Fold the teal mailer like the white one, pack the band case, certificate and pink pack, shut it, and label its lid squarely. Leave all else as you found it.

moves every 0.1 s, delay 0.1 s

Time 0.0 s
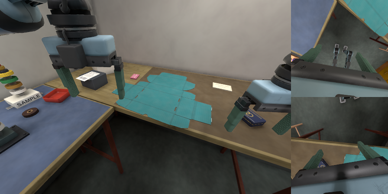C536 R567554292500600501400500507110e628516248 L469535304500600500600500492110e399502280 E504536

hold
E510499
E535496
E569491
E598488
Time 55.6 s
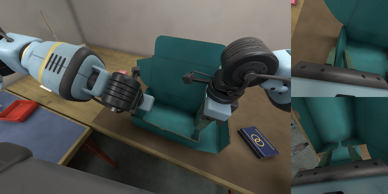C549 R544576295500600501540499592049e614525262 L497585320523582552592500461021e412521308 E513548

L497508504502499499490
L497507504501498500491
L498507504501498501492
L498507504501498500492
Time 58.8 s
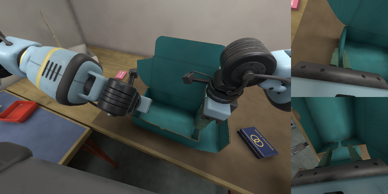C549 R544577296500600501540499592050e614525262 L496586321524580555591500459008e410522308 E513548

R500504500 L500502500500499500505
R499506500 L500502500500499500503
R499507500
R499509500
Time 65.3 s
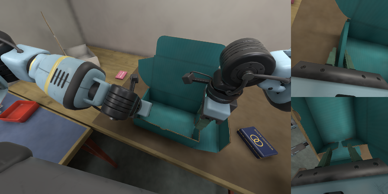C549 R544577296500600501539499592050e614526262 L497591320525581553591499459022e411526309 E513548

hold
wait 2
L500519503
L500522503
L500523503
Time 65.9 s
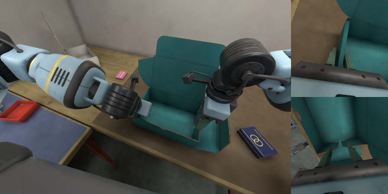C549 R544577296500600501539499592050e614526263 L497591320525582552591499459022e410526309 E513548

hold
hold
R501490502 L499517503505499500500
R500478501 L500513503
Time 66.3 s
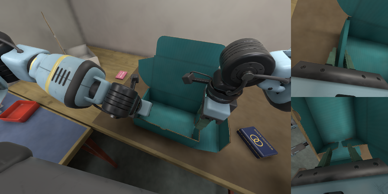C548 R544577296500600501539499592050e614526263 L497592320525583550591498458022e410526309 E513548

R498469498 L500509503
R499467493 L500506503
R509472488501498501500 L500506502
R520481485503493502500
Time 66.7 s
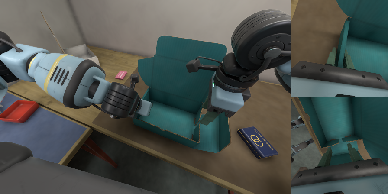C549 R544565294500600501539499592050e613520261 L497591320524583551591499458022e410526309 E513548

R528491485510480504500e533505463
R532499486516467506505e543516447 L500508501
R533503486518463507500e543522436
R532504487518463507500
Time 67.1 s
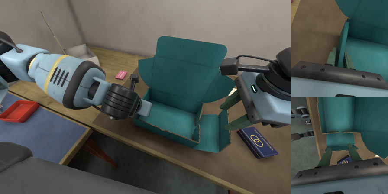C549 R555560288492599515512486598055e627522245 L497591320525582552591499458022e410526309 E513548

R529504488517465507500
R527505489515468506500
R525507491514470505500
R520513494514471505500
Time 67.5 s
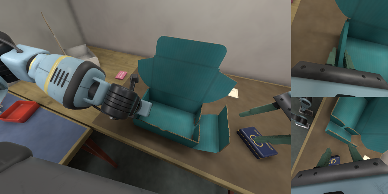C549 R568562282470590530465460585055e639532215 L497591320525582552591499458022e410526309 E513548

R516518497514471506500
R513522500514471506500
R508529504514471505500
R503533506513473504500
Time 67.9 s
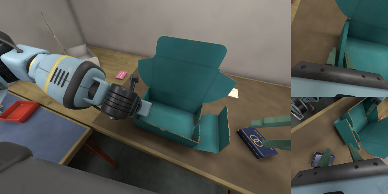C549 R575568280448580531440440553055e640536197 L497591320525582552591499458022e410526309 E513548

R501528506508484503500
R500519505
R500510503
R500503501
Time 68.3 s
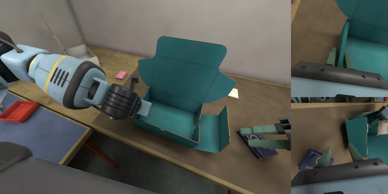C549 R576580283438574526432432529055e640538197 L497591320525582552591499459022e410526309 E513548

hold
hold
R481493509 L500510501
R463489517 L500511501
R464495516e499501535 L500512501
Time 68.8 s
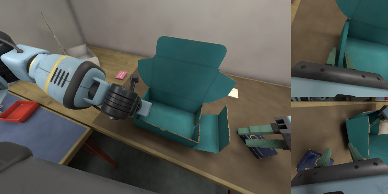C549 R573580284438574527432432529055e640539200 L497591320525581552591499459022e410526309 E513548

R476504511e498502524 L500513501
R482510508e498504518 L500513501
R484513508
R484503509
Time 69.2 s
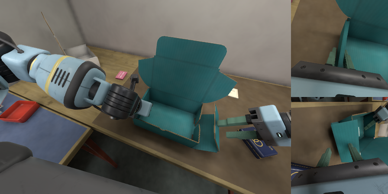C549 R560580289438574526432432529055e640540212 L497591320525582552591499459022e410526309 E513548

R483492509500501499500
R485490508499501497500
R488495507497500494500
R488496507496500492500
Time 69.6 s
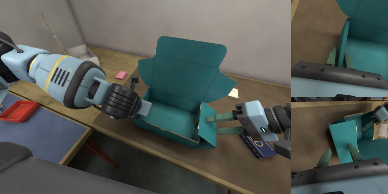C549 R553578292439575526431434530055e638541220 L497591320525582552591499459022e410526309 E513548

R486495508496500490500
R484496509494500486500
R484498508492500482500
R485501508490500479500e469478554
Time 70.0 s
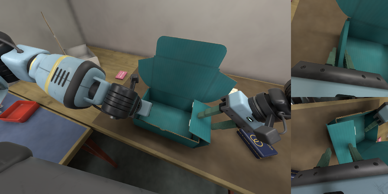C549 R547576295452585521422448534055e633537236 L497591320525582552591499459022e410526309 E513548

R486503508490500476497e464474553
R491509506493501472500
R496514504498501471492
R501515503506501479500
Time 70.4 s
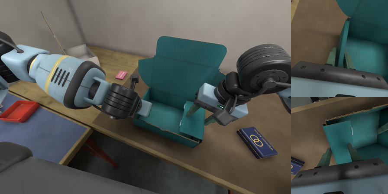C549 R541578298487599509409485539052e618528259 L497591320525582552591499459022e410526309 E513548

R504515503513501488492
R506515503517500492500
R505518505519500493490
R506514505519500493500
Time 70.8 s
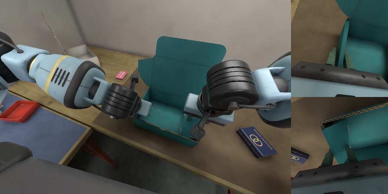C548 R543583299512596525408501540036e611525265 L497591320525582552591499459022e410526309 E513548

R504517505518499493496e495504506
R506518504516500493500
R506520503512501495500
R505513502507501497500
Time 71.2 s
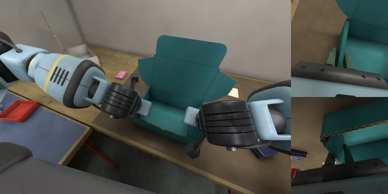C548 R545586299521584550408500539024e609524266 L497590320525582551591499458022e410526309 E513548

hold
hold
R501501501500500500500 L501501501500500500500
hold
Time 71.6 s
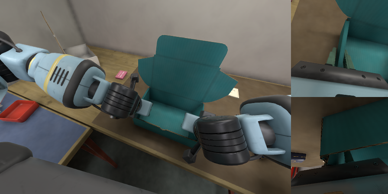C549 R545588299523579556408499540024e608526267 L497590320525582552591499458022e410526309 E513548

hold
R501501500
hold
R501501500499500500476
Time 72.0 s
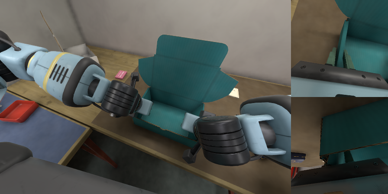C549 R545587299523579557408498539024e608526267 L497590320525583550591499458022e410525308 E513548

R502501499 L499505500
R504502498500500500500 L499507500
R503501499 L499509500
R502501500 L499510501
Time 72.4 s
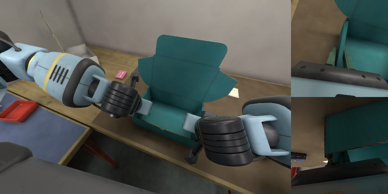C549 R546588299522580556408498539011e609526266 L497590320525583551591499458022e410525308 E513548

L499510501
hold
hold
hold
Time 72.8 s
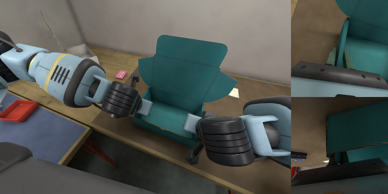C549 R547588299523580556408499539008e609526266 L497591320525583550591498458022e410526309 E513548

hold
hold
R500506501501501501509 L499509501
R500511501
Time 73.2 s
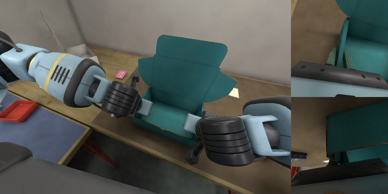C549 R547588299523580556408500539008e609526266 L497591320525583550591498458022e410526309 E513548

R501516500500501500509
R501520500
R501520500498500500509
R500520500
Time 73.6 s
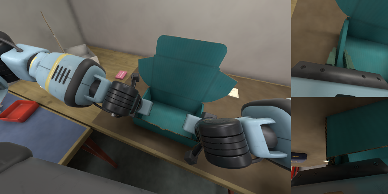C548 R547588299524578558408499540009e609527267 L497591320525583550591498458022e411526309 E513548

R501517501500500500509
R501516501501500499512
hold
R502514502
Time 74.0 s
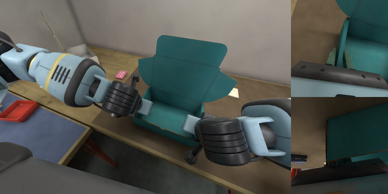C549 R546590299522581555408498540022e609528266 L497591320525583550591498458022e410526309 E513548

R502515502
R502516502
hold
hold
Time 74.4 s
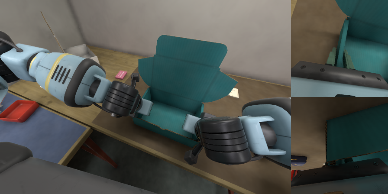C549 R546590299521582554408497540022e610528266 L497591320525583550591498458022e410526309 E513548

hold
hold
hold
hold
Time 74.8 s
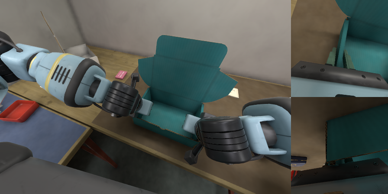C549 R546590299521582553408497540022e610528266 L497591320525583550591498458022e410526309 E513548

hold
R503518502 L499513501
R503520502 L499517501
R503523502 L499521501
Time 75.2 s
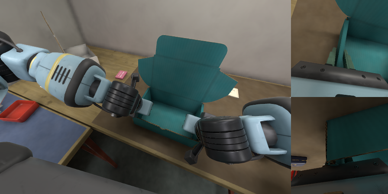C548 R546590299520582553408497540022e610528266 L497591320525583550591498458022e410526309 E513548

R503525502 L499525501
R501502503500500500500 L501501503500500500500
R501501503
L501501505
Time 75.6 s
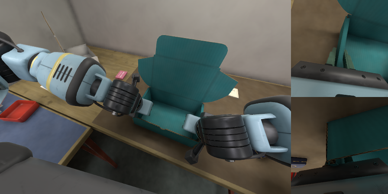C549 R546590298518585549408496540022e612528265 L497591319524586546591498458022e410526309 E513548

hold
hold
hold
hold
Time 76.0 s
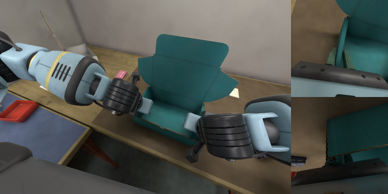C549 R546590299519583552408496540022e611528265 L498590320524584548591498458022e410526308 E513548

R500507499 L499501503
R500511499 L499498506501500500478
R500511499 L498497507
L498497505
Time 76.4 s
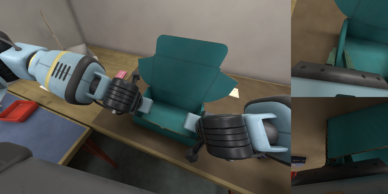C549 R546590299519583552408496540022e611528265 L497590321524584549591498458016e410525308 E513548

L500496503
hold
hold
L499504503500499498509
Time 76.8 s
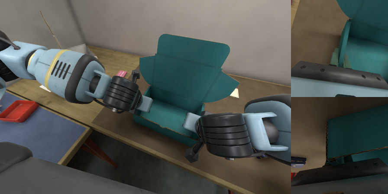C549 R546591299519584551408496540022e611528265 L497589322523584549591500457008e410525308 E513548

L499509503
L499513502500499499509
L498517502500499499509
L498519502
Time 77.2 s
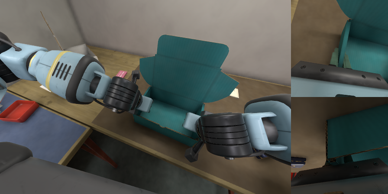C549 R546591299519584551408496540022e611528265 L497590322525584549590499457009e409526309 E513548

L498519502500499500509
L498520502
hold
hold
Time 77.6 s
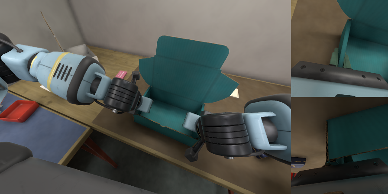C548 R546591299518584551408496540022e611528265 L497591322525584549591498458010e409527309 E513548

hold
R500509500502500498504 L499519502500499499516
hold
L498517503502500500500
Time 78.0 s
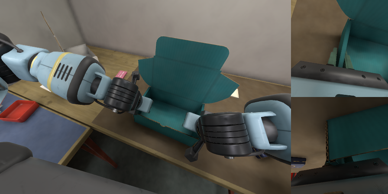C548 R546591299518584551409496540026e611528265 L497591322524584548591498458024e409527309 E513548

hold
R501506500503499497506 L499513505503500499506
R502502501 L500507506
R502498501503500498500 L502500507
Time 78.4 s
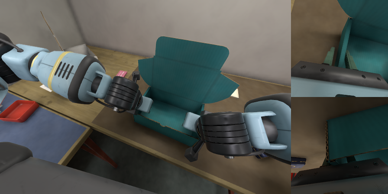C549 R546591299518584551408496540032e611528265 L497592322524585546591498458032e410527309 E513548

R502494502 L503494508
R499484497501501498500e500497501 L500483500502500500500e499487498
R493469486496502498500 L494468487500501502500
R491461481491503501500e492468500 L492461482495501504500e496485495
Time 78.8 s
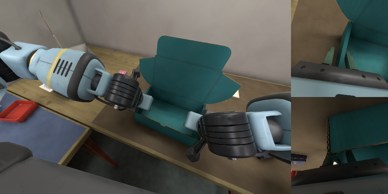C549 R546587298520583551409497541032e611528264 L497588322523585548591499458032e410524308 E513548

R492461485487502504500 L492462485488500506500e498472492
R510469489487499505540 L485469500488500506500
R540482488491497504540 L470480519
R557492488492492503540e551508441 L462491533497500501500
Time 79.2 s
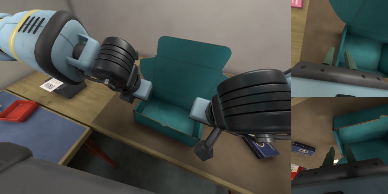C549 R546571292518591537409501542036e612517261 L493572318517591537590500457032e407513304 E513548

R555496489489483502537e544512439 L466496538497499501500
R551496490485477502500e533513445 L472497539497497501540
R551497490483474502500e524512452 L479498542496496501540
R551496490483473503500 L484498545495496502538
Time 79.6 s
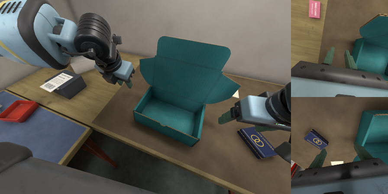C549 R569568287508597524402503520088e632522235 L478569334515593533591500459039e394516299 E513548

R548496491485476502500 L485498549495496502500
R540497492489483501500 L484498554494495503500
R528498495493489500500 L483498556494495503500
R514500498497495500500 L484498554494495502500
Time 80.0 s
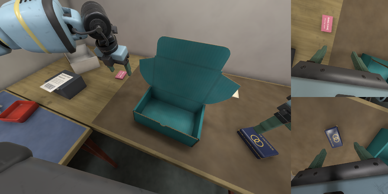C549 R590567283500600505401500486088e637526222 L471568356510596526594500465077e398518302 E513548

L486498549495496502500
R499500500 L488498540497497502500
L491498531499498501500
L495499517
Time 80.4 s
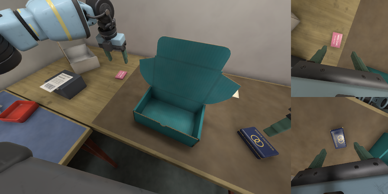C549 R593567283500600502402500482088e638527220 L464568377506598518596500471077e411520308 E513548

hold
hold
hold
R501510501500500500503
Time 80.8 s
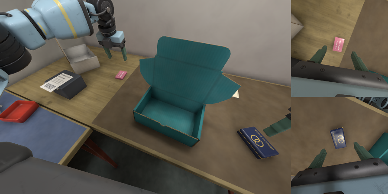C549 R593567283500600502402500482088e638527220 L463567381505598518596500471077e414520309 E513548

R501522501499500500500
R501533501
R502539502499500500500
R502542502e500508502
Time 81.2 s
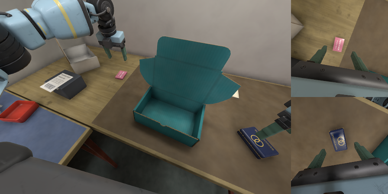C549 R593575283500600501402500482091e638530220 L463567381505598518596500472077e414520309 E513548

R501541501e500508501 Le501497500
R500527500
R500513499500500500500
R500507500
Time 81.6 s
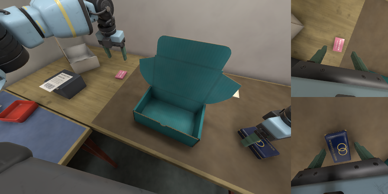C549 R594591284500600500402500482091e638533220 L463567381505598518596500472077e414519308 E513548

R500506501
R500504500
hold
hold
